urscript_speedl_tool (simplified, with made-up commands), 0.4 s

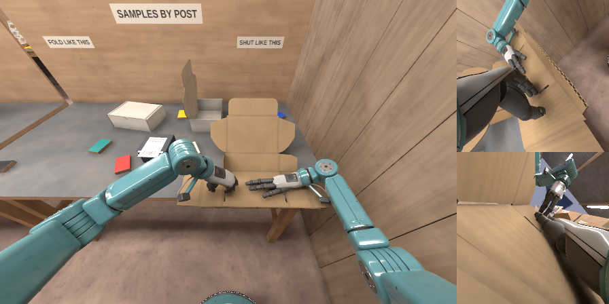R 158 547 310, -44 90 1, -90 -44 -1, 29, tips 55 104 74, 27 143 97, 4 153 102. L -27 474 289, -13 97 20, -99 -11 -10, 34, tips 15 -21 125, 21 -66 124, 4 -73 125. Base. Head 0 45. Camera 1274, 0 70 71, 100 0 0

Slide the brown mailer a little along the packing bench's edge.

right: speedl(in_tool([0.000, 0.000, 0.000, 0.00, 0.00, 0.00]), a=5)
right: rq_move(218)
right: set_thumb([0.005, -0.002, 0.000])
right: set_index([0.000, 0.001, -0.003])
right: set_middle([0.000, 0.000, 0.000])
left: speedl(in_tool([0.000, 0.000, 0.000, 0.00, 0.00, 0.00]), a=5)
left: rq_move(136)
left: set_thumb([0.000, 0.000, 0.000])
left: set_index([0.001, -0.016, 0.001])
left: set_middle([0.000, 0.000, 0.000])
set_base([0.000, 0.000, 0.000])
set_head([0.00, 0.00])
